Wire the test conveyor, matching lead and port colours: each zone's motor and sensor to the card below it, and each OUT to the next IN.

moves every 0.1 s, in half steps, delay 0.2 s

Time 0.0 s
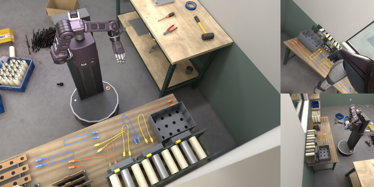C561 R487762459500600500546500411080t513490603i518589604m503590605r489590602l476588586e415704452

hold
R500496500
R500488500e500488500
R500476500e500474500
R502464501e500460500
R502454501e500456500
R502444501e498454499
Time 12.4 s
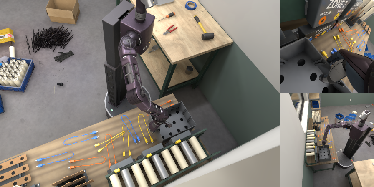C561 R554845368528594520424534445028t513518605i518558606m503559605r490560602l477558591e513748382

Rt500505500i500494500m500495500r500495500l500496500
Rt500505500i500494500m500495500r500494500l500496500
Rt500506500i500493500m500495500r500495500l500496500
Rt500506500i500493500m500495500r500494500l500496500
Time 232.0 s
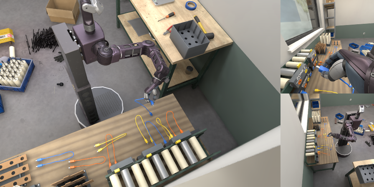C561 R535777386520571432404500472010t512527605i519549605m505550605r492536547l482535543e531767485

R424574454
R428576456e501544458
R433578453502500501500e499548451
R447584451506498502500
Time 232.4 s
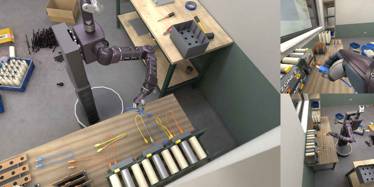C561 R520792376519571432404500472010t512527604i519549605m505550605r492536547l482535543e531774480

R462590448510496503500
R484594446512494502500
R503594444516492503500
R515594446517490506500
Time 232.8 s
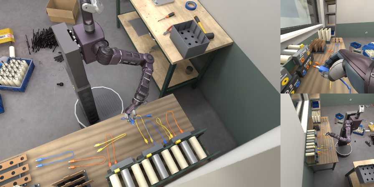C561 R509810366519573435404499471010t512527604i519549605m505550605r492536547l482535543e531784469

R524594447519488506500
R526594447519488506500e479540428
R526594445518490508500
R526592445516490507500
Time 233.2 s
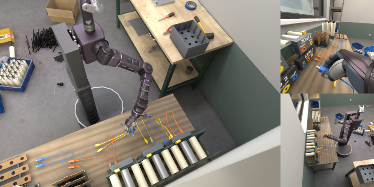C561 R511830354521581445406500465010t512527604i519549605m505550605r492536547l482535543e528792455

R527584444516490507500
R527564444511492504500
R526542445508496502500
R523524455
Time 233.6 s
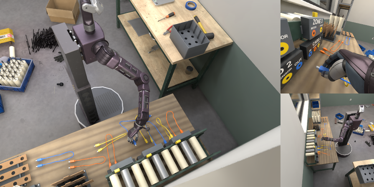C561 R517852341519589458409499458010t512527604i519549605m505550605r492536547l482535543e521800435

R518512464500498500500
R511504480t503517494i499490496m500493497
Rt502514496i499492497m500495498
hold
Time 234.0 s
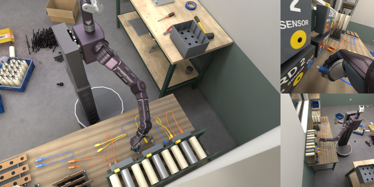C561 R522857332519590460410500457010t512527604i519549605m505550605r492536547l482535543e517800424

hold
Rt502515495
R499498502
hold
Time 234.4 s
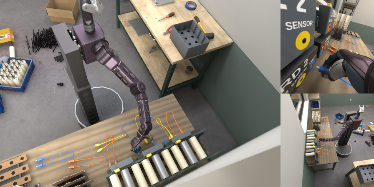C561 R522857332519589460410500456010t512527605i520549605m506550605r492536547l482535543e517800424

R501498503
hold
hold
hold
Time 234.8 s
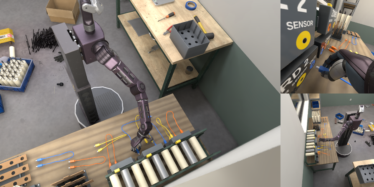C561 R522857332519589460410500456010t512527605i520549605m506550605r492536547l482535543e517800424

R501500492502506501500
R502500486502512501500
R503498484
R504498489
R502498494
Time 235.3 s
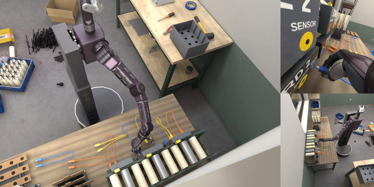C561 R523857330517590460408500460010t512527605i520549605m506550605r492536547l482535543e516799420

R501496496
hold
R500498500
hold
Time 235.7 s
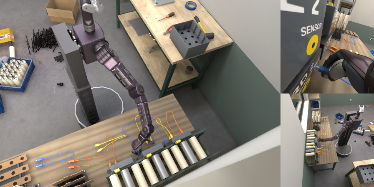C561 R523857328517590460408500461010t512527605i520549605m506550605r492536547l482535543e515798417

hold
R503500497t504519493i498490496m499492496
R508502494498500499500t505526489i498487494m499489494
R509500490494500498500t505527488i498486494m499488494
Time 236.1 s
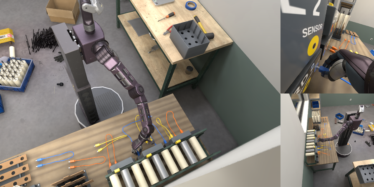C561 R523857328517590460408500461010t512527605i520549605m505550605r492536547l482535543e514797416

R509500490491500495500
R510500489491500495500
R510502489491500495500
R510500489
